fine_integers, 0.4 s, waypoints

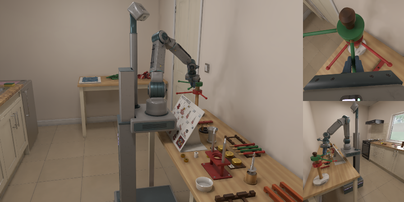R 454 361 286, 26 39 -88, 71 -69 -10, 11. Base. Camera -287 -1566 760, 19 94 -29, 98 -19 1
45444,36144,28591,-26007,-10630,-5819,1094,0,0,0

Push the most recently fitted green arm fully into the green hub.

45693,36346,28703,-21471,-6414,-1521,0,-10,1,0
